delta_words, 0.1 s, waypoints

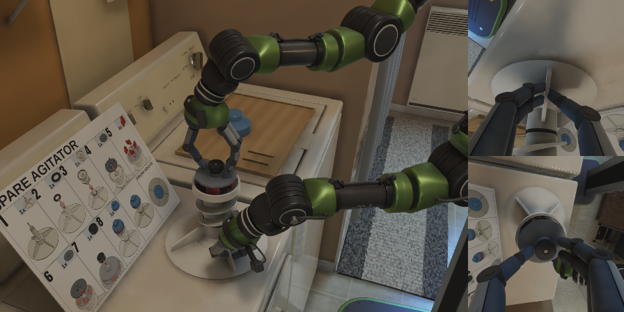R -30 552 797, 15 98 -9, 97 -17 -17, 37, tips 0 -27 146, 12 26 146, -12 26 146. L 1 737 723, -18 89 42, -92 0 -40, 0, tips 0 9 145, 12 -7 146, -12 -8 146. Base. Camera 776, 1 56 83, 100 -1 0

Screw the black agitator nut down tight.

R left 1 tipaway 3 ccw 29 tipleft 2 open 1t500500500i500499500m500499500 L up 2 tipaway 0 open 1t500476487i500523486m500523486 B500500500
